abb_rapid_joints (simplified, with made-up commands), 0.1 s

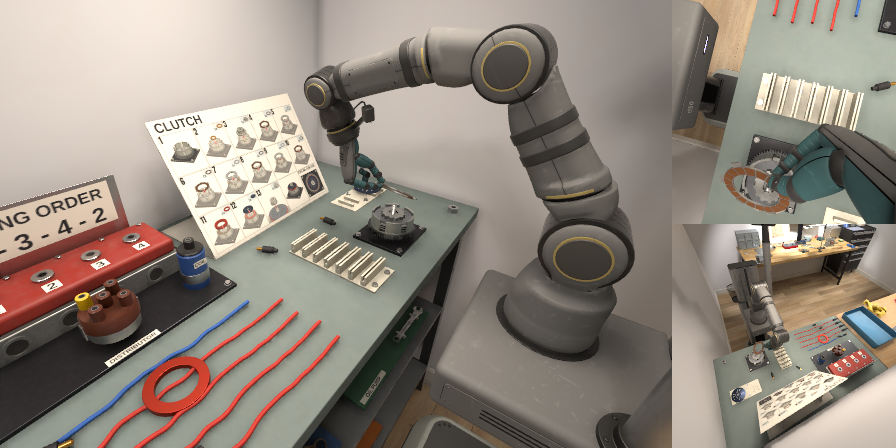R joints -1 28 -3 81 -13 91 -57, 422 -73 159, -55 -67 -50, 18 49 -85, 0, tips 12 35 104, 14 46 106, 5 37 54. Torso joints 493. Base. Camera 121 536 452, 48 -72 -51, -82 -57 3
MoveAbsJ [-1.4,27.8,-3.0,81.1,-12.9,90.6,-56.5], v10, fine, tool0;
g_MoveTo 0.0;
Set_thumb [12.4,35.1,104.0];
Set_index [13.6,45.8,105.5];
Set_middle [5.4,36.9,54.2];
Set_torso [493.3];
Set_base [0.0,0.0,0.0];

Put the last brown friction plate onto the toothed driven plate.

MoveAbsJ [-7.4,23.5,-3.0,94.1,-27.1,81.0,-56.7], v600, fine, tool0;
g_MoveTo 0.4;
Set_thumb [12.9,42.2,102.2];
Set_index [14.7,38.8,103.2];
Set_middle [5.3,36.9,54.0];
